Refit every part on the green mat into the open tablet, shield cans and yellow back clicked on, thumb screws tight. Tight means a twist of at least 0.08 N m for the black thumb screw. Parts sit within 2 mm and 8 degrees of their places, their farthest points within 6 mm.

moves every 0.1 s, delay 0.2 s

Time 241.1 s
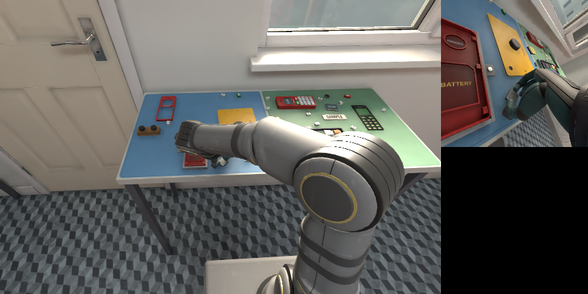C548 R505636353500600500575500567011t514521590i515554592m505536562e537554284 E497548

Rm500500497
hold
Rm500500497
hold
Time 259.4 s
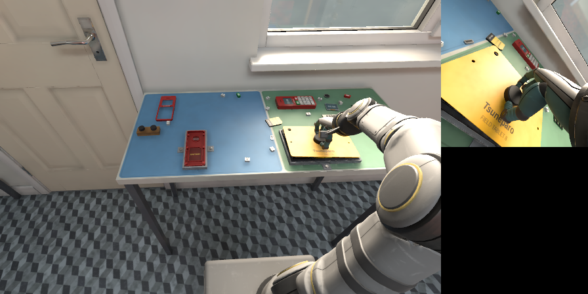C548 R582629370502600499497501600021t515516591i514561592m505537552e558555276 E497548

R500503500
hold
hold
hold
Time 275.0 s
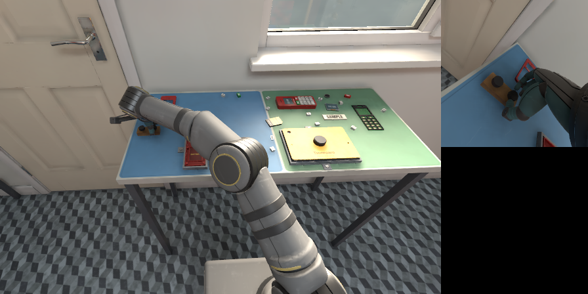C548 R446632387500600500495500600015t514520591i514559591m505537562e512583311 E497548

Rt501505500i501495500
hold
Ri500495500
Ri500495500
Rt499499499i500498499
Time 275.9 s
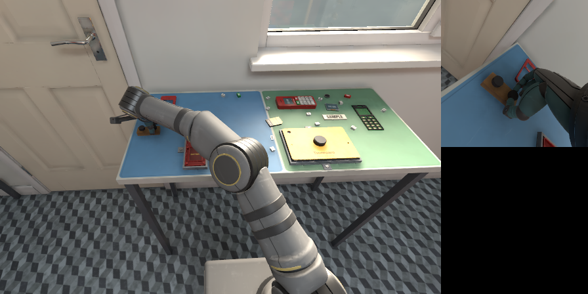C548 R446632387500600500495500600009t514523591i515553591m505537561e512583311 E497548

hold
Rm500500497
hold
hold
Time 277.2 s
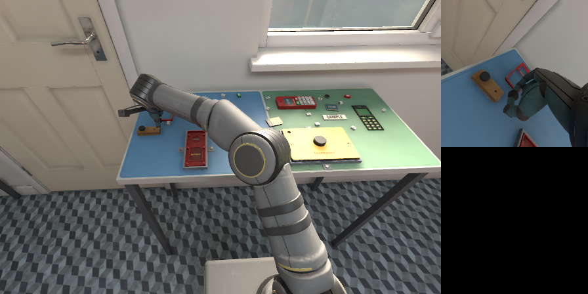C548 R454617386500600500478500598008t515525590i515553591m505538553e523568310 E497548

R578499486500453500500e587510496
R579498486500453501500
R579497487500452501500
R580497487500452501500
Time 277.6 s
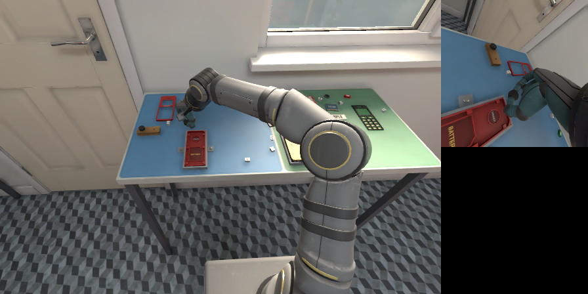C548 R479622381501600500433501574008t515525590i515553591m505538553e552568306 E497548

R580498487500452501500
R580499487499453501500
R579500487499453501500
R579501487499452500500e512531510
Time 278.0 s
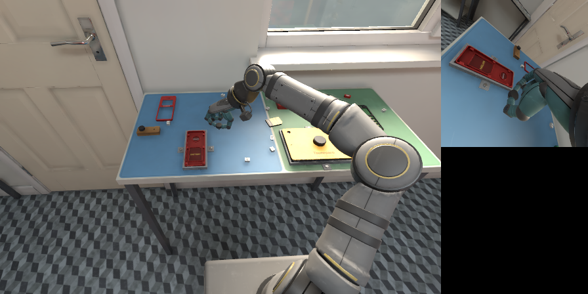C548 R505621376501600501404500529008t515525590i515553591m505538553e574580306 E497548

R579501486499452500500e504526512
R577502486499453500500
R573504487498456499500
R561508489498462499500e487496508
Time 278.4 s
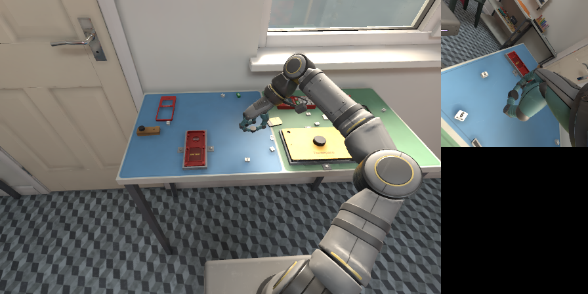C548 R531621372500600502403500475008t515525590i515553591m505538553e580590308 E497548

R548511491498470499500e481479503
R533512494499480499500e482475499
R520511497500489499500e488483499
R510508499e495493499
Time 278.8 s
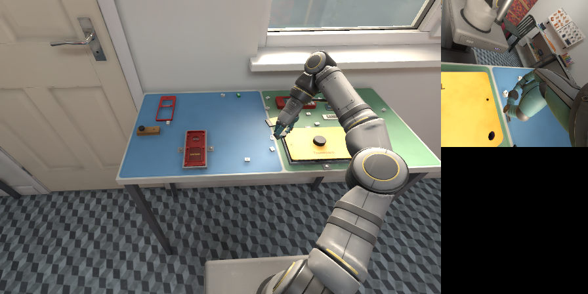C548 R551623368499600501422500438008t515525590i515553591m505538553e577590311 E497548

R504505499500498500500e499498500
hold
hold
hold
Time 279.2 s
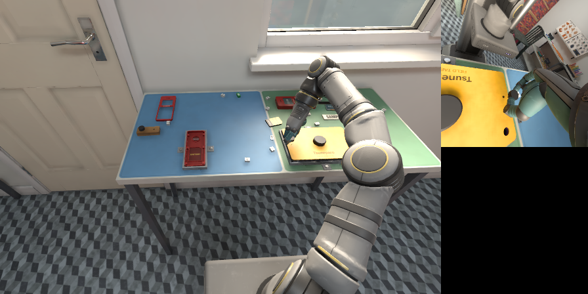C548 R558626367500600500431500428008t515525590i515553591m505538553e574586311 E497548

hold
hold
R499500500
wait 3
R501500499500496500500
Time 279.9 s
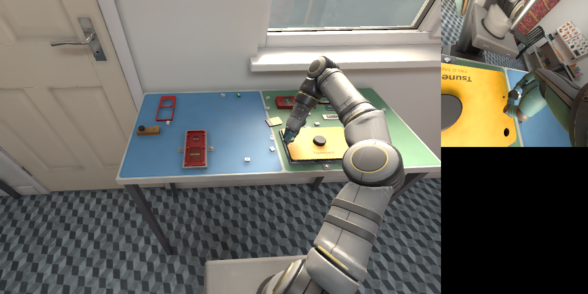C548 R557627367500600500431500427008t515525590i515553591m505538553e574586311 E497548

R502501499500491500500e488493503
R503502498499488500500e478485504
R503501498500487499500e470480504
R503501499
R502502499e487491502
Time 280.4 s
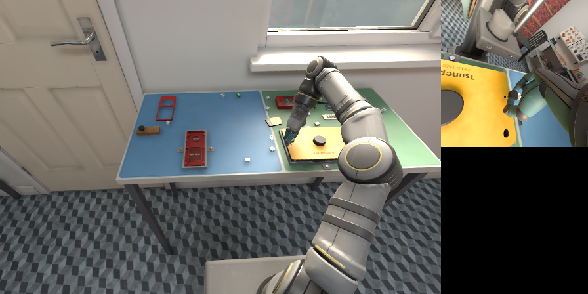C548 R558627367499600500437499422008t515525590i515553591m505538553e571584311 E497548

R501503500
R500503500
R500503500
R500503500
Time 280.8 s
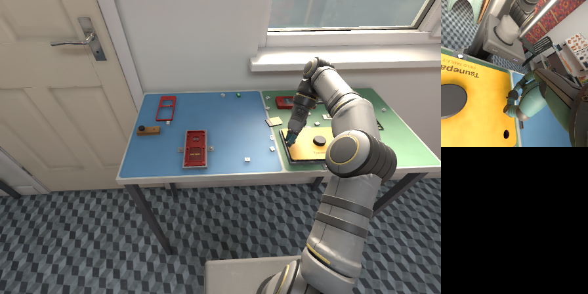C548 R559628366500600500443500418008t515525590i515553591m505538553e565580312 E497548

Rt501507498i502492496
hold
hold
hold
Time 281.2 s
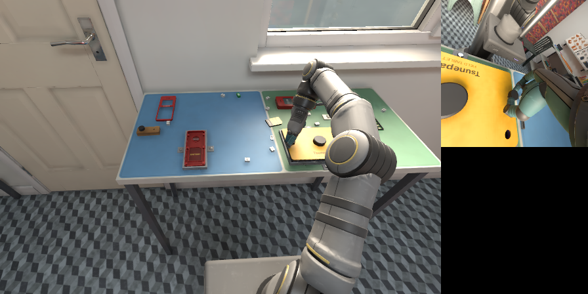C548 R559629366500600500443500418008t515525590i515552591m505538553e565580312 E497548

R500501500t501509496i501491495
R500502500i501490495
Rt501510496
R500502500500504500500
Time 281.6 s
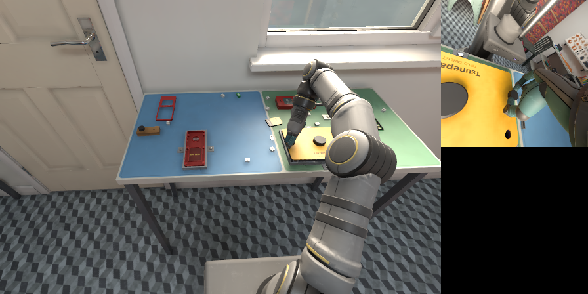C548 R559629366500600500443500418008t515524591i516552591m505538553e566580312 E497548

R500501500500523500500t501509497
R500501501500546500500t501506498i501494497
R501501501500563500500t501507498i501493497
R501501501500570501500t501508497i501492497
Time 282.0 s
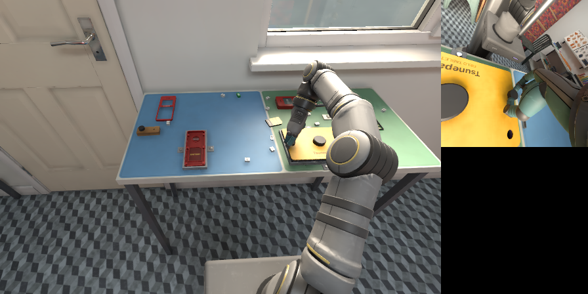C548 R558630366500600500438500422008t514524591i515552591m505538553e566580311 E497548

R501500501500572501500t501510496i502491496
R501500501500573501500t501511496
R501500501500574500500t501510496
R501500500500574500500
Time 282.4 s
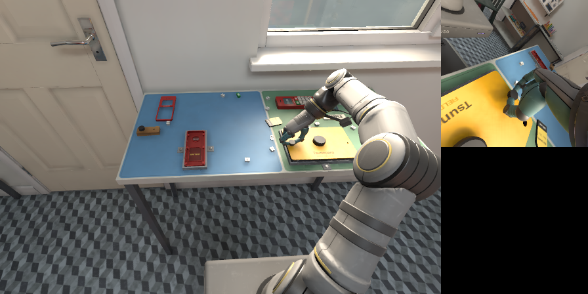C548 R558630367500600500401500485008t515524591i515551591m505538553e570569298 E497548

R501500500500573500500
R501501499500572500500
R501501499500568500500
R501501499500564500500
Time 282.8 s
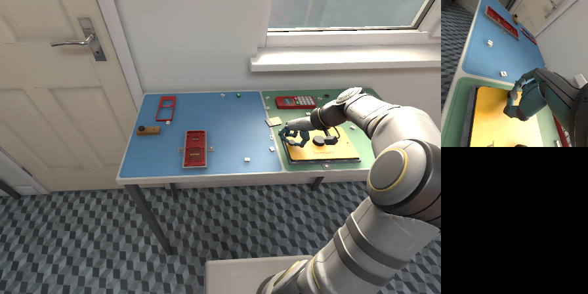C548 R559630367500600500423500564008t514524591i517551591m505538553e559557283 E497548

R501501499500557500500
R500501499500550500500
R499501499501544500500
R499501499501542500500
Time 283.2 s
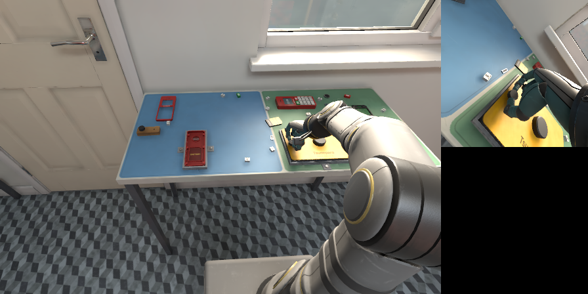C548 R560630367500600499488501599008t514524591i517552591m505538553e545552273 E497548

R499501499500542500500
R499501500500544499500t503510496
R499500500500546499500
R499500500501553498500
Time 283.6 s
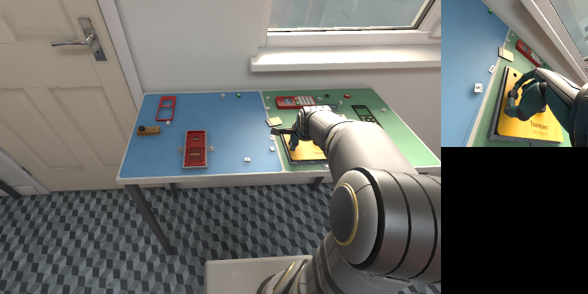C548 R560630367499600499537501593008t514525591i517552591m505538553e541551271 E497548

R499500501501562499500
R499500501501569499500
R499500501500572499500e523523559
R499500501500572498500
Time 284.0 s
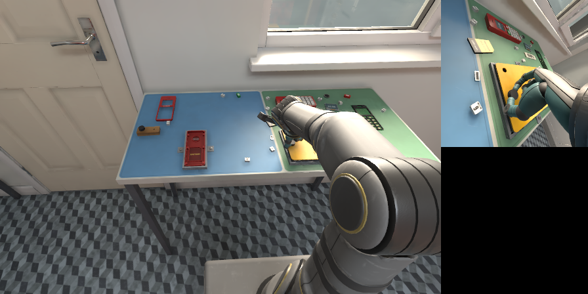C548 R556625367499600499576502564007t514525590i517552591m505538553e541548278 E497548

R499500501499573499500
R499500501499573499500
R499500501499573499500
R499500501499572499500e497536542
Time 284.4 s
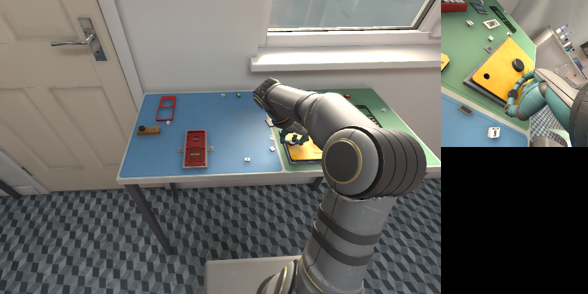C548 R556625367499600501599501488007t514525591i517552591m505538553e548556297 E497548

R499500501499571499500e492532534
R500500501499553500500
R500500501500531500500
R500500501500512500500
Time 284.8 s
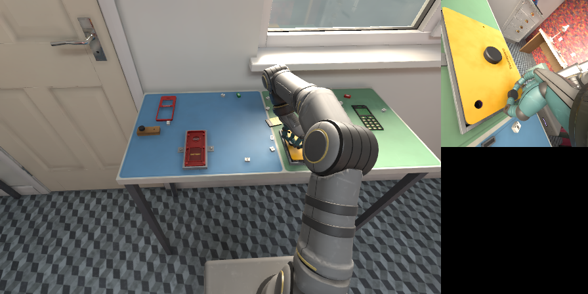C548 R559630366500600500548500412007t515525591i517552591m505538553e551572310 E497548

hold
hold
hold
Rt502506497i500494497e495499500
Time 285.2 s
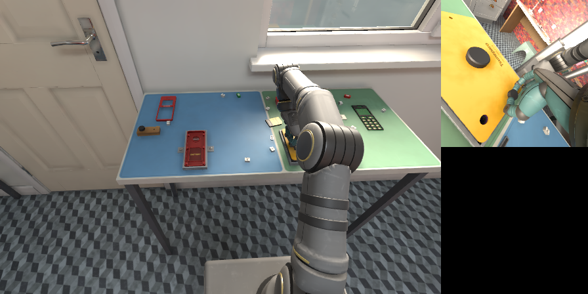C548 R559630366500600500523500403007t515525591i517552591m505538553e550575313 E497548

R501500500500495500500t500501500i500499500
R501500500500476500500t500499500i500501500
R501500500500454500500t500498500i501501500
R501500500500438500500t500498500i500502500
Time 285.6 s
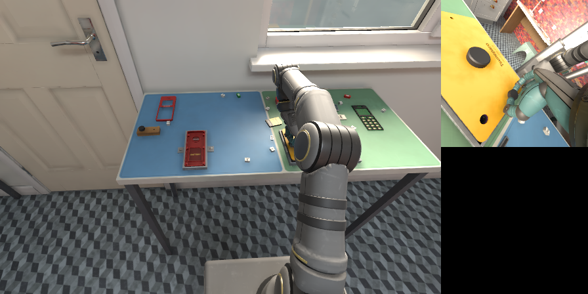C548 R559630366500600500526500403008t515524591i516553592m505538553e549575313 E497548

R501499500500430500500t499498500i500502500
R502499500500428500500
R501499500500428500500i500501500
R501499500500428500500i499501500m500499504
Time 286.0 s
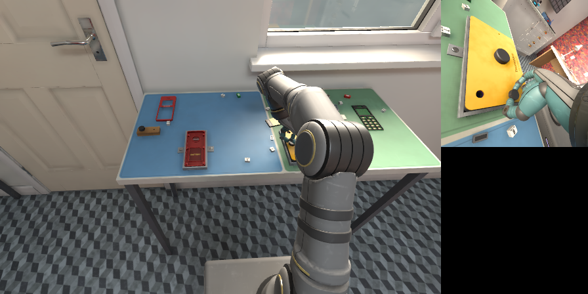C548 R559631366500600500582500442012t514522591i517555592m505538553e545566305 E497548

R500499500500428500500i498501500m500498506
R501500500500428500500m500499506
R500500501500429500500m500500505
R500500501500436500500m500501504
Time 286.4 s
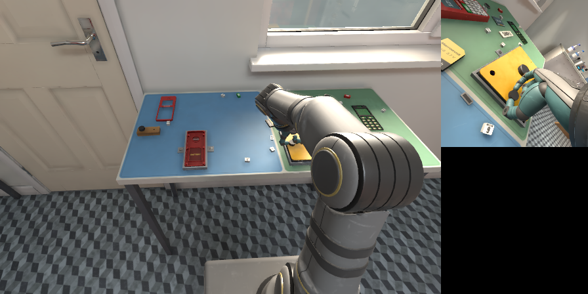C548 R560630366499600500598501522012t514522591i515556592m505536557e543556288 E497548

R500500501501443500500
R500499501501449500500
R501499502501454500500
R501498502501457500500
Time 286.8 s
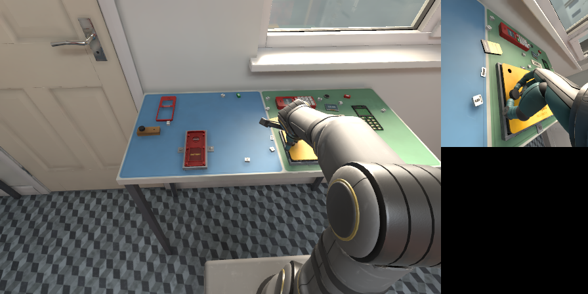C548 R559631366499600499558502582012t514522591i515556592m505537562e542552273 E497548

R502499502501459499500
R501499502501457500500
R500500502501452500500
R499499503501447501500
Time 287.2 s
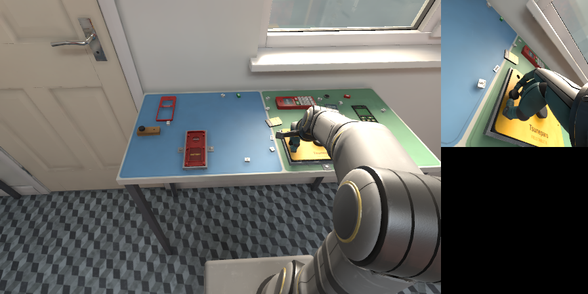C548 R560630366500600499512501599013t514522591i515556592m505537562e542551271 E497548

R498499503501440501500
R499499502501435501500
R499499501501430501500
R499500501501428501500e535525544
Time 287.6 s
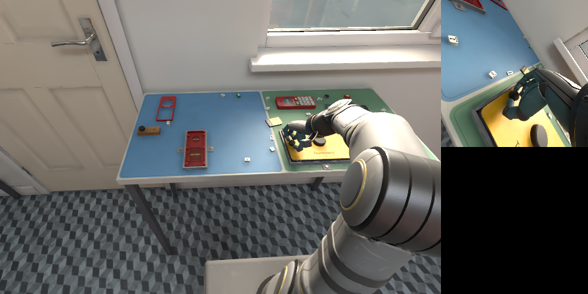C548 R559630367500600499452501588013t514522591i515556592m505537562e547553277 E497548

R499500500501428501500
R500500500500428501500t500501500
R500500499500428500500
R499500499500428500500
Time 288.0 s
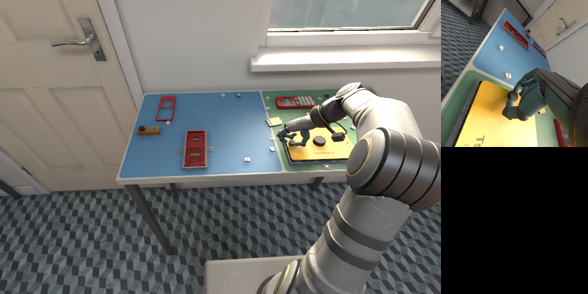C548 R559630367500600500403500524013t514521591i515556592m505537562e558560292 E497548

R500500498500428500500
R500500499499430500500
R500500499499447499500
R499500500499469499500
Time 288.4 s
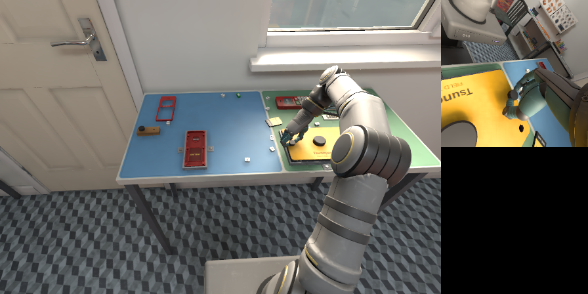C548 R559630367499600501412500453012t514522591i515556592m505537562e562572306 E497548

hold
hold
hold
hold
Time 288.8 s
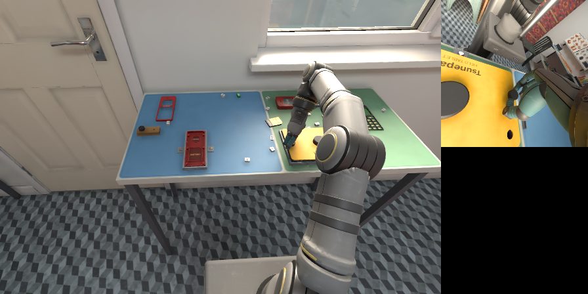C548 R559630366500600500443500418012t514522591i515556592m505537562e560578313 E497548

R500500499t500504500i500495500
R501500499500501500500t500505500
Rt500500499i501495500
R501500500500505500500t500500499i500498499
R500500500500524500500t501504497i501495497m500500499
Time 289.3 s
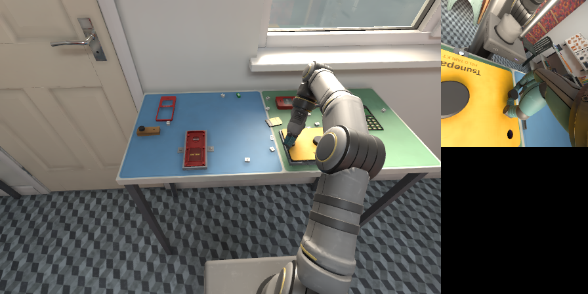C548 R559630366500600500443500418009t514524591i515553592m505537562e560578313 E497548

R501500501500546500500t501509496i501492495m500500497
R501499501500562500500t501510496i501491495
R501499501500570500500i502491496m500500497
R501499501500572500500t502509497m500500497
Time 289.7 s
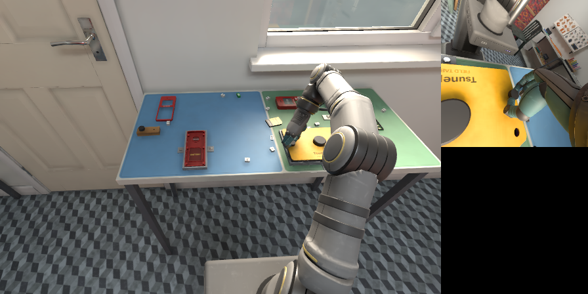C548 R559631366500600500420500439007t514525589i515552591m505537560e562576310 E497548

R501499501500573500500
R501499500501573500500m500500497
R501499500501573500500
R501499500501573500500
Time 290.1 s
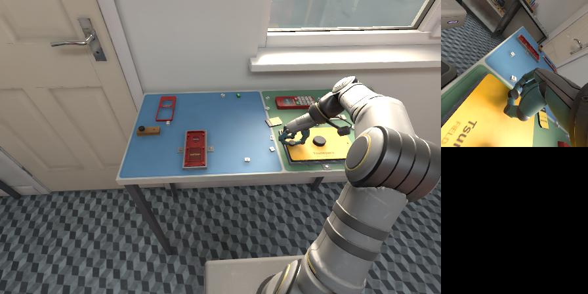C548 R559631367501600499402501517007t514525590i516551591m505537557e561564297 E497548

R501499499500571500500t502510496m500500498
R501499499500567500500
R501500499500562500500
R501499499501555500500
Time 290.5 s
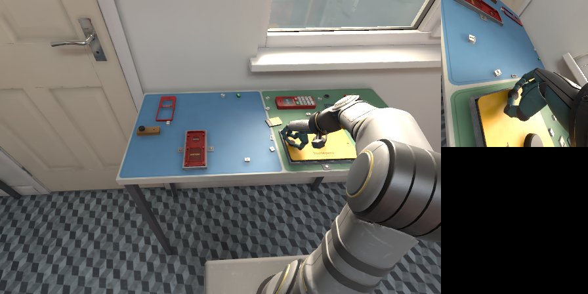C548 R559631367500600499447501585007t514525590i516551591m505537554e551554281 E497548

R500499500501549500500
R499499500501543499500
R499499500501541499500
R499499500501542499500
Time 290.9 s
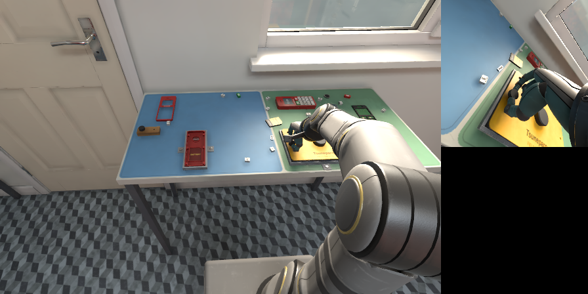C548 R560631366499600498508502600006t514525590i516552591m505537554e543551272 E497548

R500499500501544499500
R500499501501547499500
R500499501500554498500
R500499501500562498500
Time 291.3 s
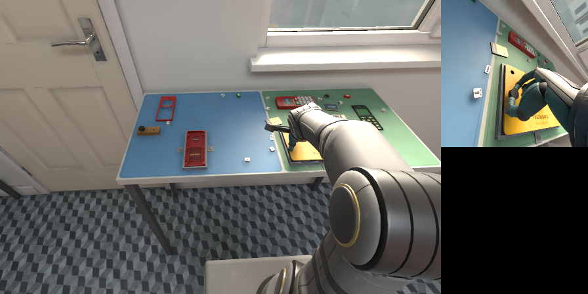C548 R560631366498600499554502584006t514526590i516552591m505537554e541551271 E497548

R500498501500569498500
R500499501500572498500
R500499500500573498500
R500499500499572498500
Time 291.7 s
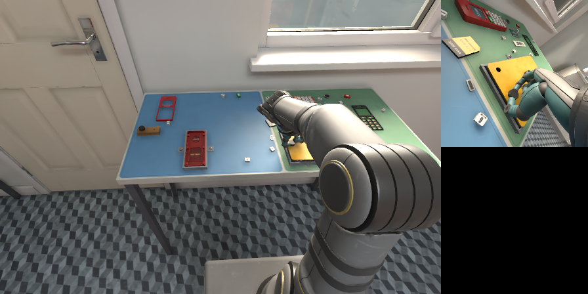C548 R560631366498600500596502528006t514525590i516552591m505537554e543553281 E497548

R499499500499572499500t504509496m500501499
R499499500499572499500
R499499500499573500500
R500499500498571500500
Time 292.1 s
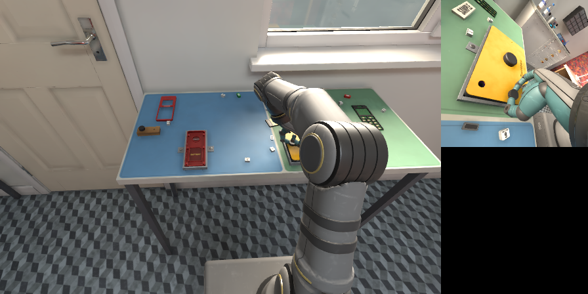C548 R559631366499600501585501448007t514525590i516552591m505538553e545562299 E497548

R500499501498553500500
R500499501498530500500
R501499500499512500500
R501499500
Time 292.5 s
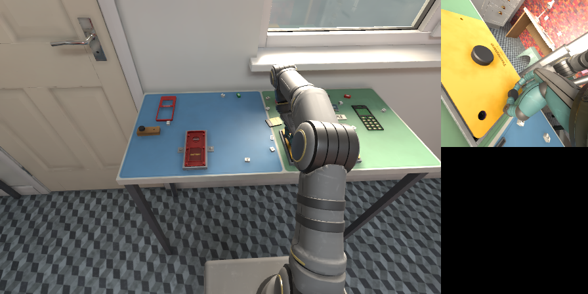C548 R559631366500600500528500404007t515525590i516552591m505538553e547573312 E497548

hold
hold
Rt501506498i500495498
R501499500500495500500t500501500i500499500e493498498
R501499500500476500500t500499500i500501500e487489491
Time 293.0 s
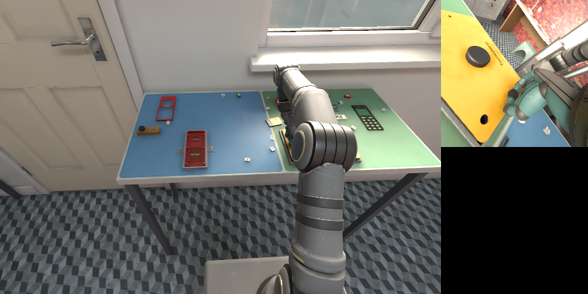C548 R559631366500600500523500403007t515525590i516552591m505538553e547575313 E497548

R501499499500454500500t500498500i500501500
R502499499500437500500t500498500i500501500
R502499500500430500500t500498500i500502500
R501499500500428500500t500498499i500502499
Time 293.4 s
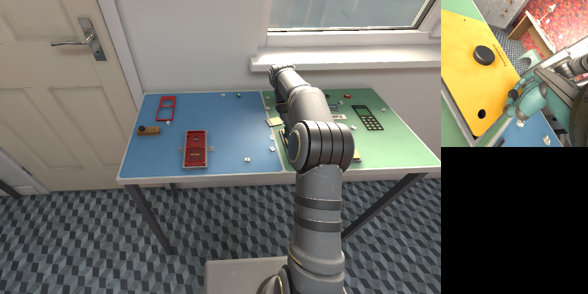C548 R559630366500600500536500407009t515524591i515554592m505538553e544572311 E497548

R501499500500428500500
R500499500500428500500t499500500i500501500m500499502
R500500501500428500500i499501500m500500505
R500500501500428500500m500500505
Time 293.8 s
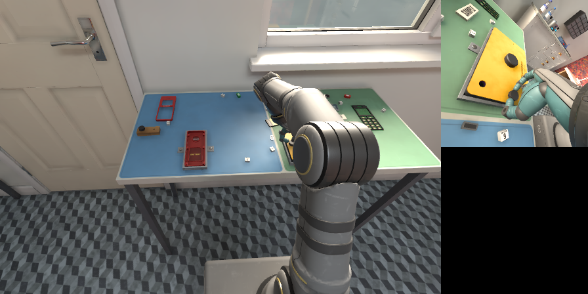C548 R560630366499600500595501470013t515521590i515555591m505538553e541560297 E497548

R500500501500429500500m500500505
R500500500501435500500m500500504
R500500501501443500500m500499504
R500499501501449500500
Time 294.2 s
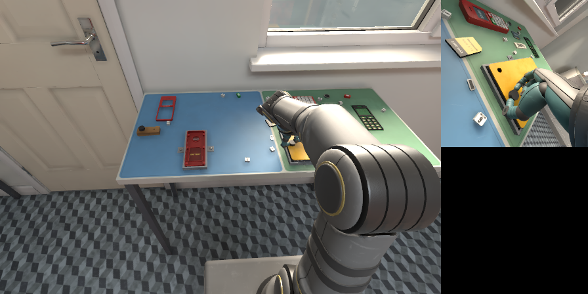C548 R560630366499600499586501551013t514521590i514556591m505537558e542553279 E497548

R501499502501454500500
R501499502501458500500
R502499502501460499500
R501499502501459500500
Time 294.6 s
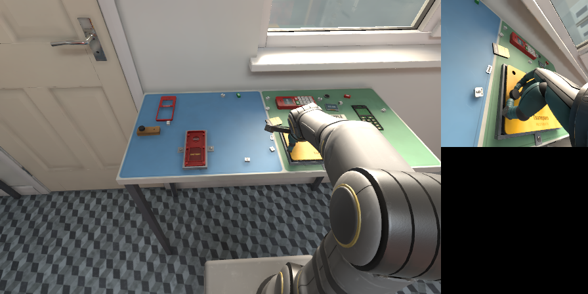C548 R559631366499600499540501592012t514521590i514557591m505536562e542551271 E497548

R500499502500453500500
R499499503501448500500
R498499503501441501500
R498499502501435501500e525512537
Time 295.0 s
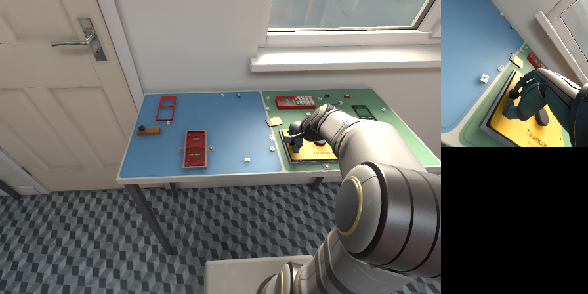C548 R560631366500600498494502600012t514521590i514557591m505536562e544552273 E497548

R499499501501430501500
R500499501501428501500
R500500500501428501500
R499500499500428501500
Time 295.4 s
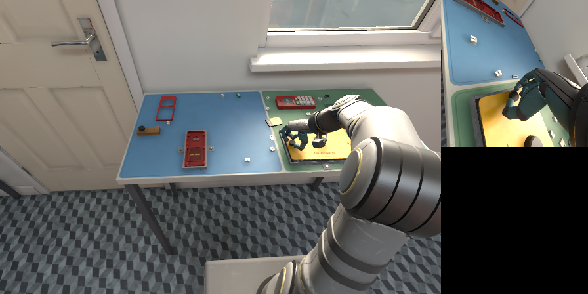C548 R559630367501600499430501571012t514521590i514557591m505536562e551555284 E497548

R499501499500428501500t500501500
R499500499499428500500
R500500499499428500500
R500500499499429500500
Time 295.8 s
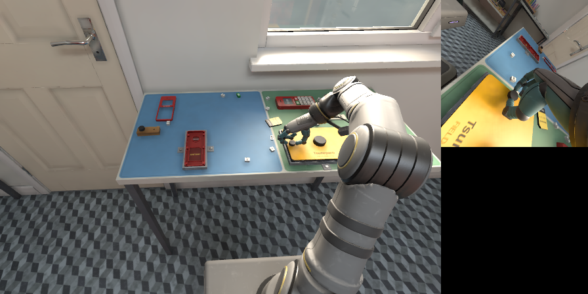C548 R559630367500600501400500495012t514521591i514557591m505536562e559565300 E497548

R500500499499445500500
R499500499499467500500
hold
hold
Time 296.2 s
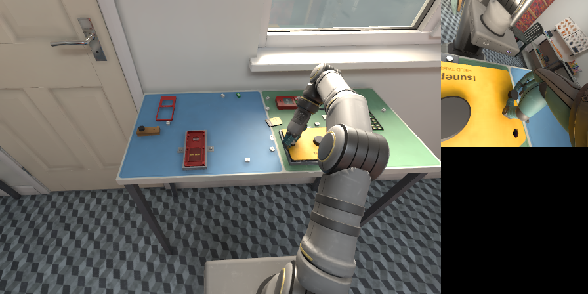C548 R559630366499600500434500425012t514522591i514557591m505536562e559577312 E497548

R500499500
hold
hold
Ri500497500
R501500500i501496501
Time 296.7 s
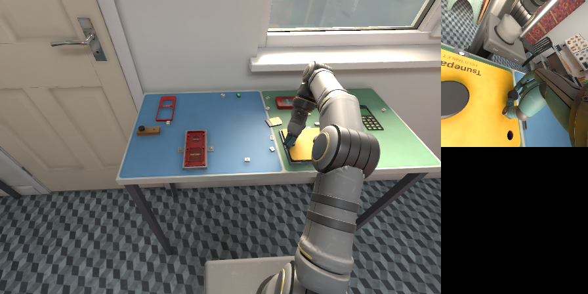C548 R559630366500600499443499418012t515522591i514556591m505536562e558578313 E497548

R501500500501501500500i501496501
R501500500501505500500i501495500
R500500500501524499500i500499500
R501500501500546499500t500504499i500497498
R501500501500563500500t501508497i501494496m500500497
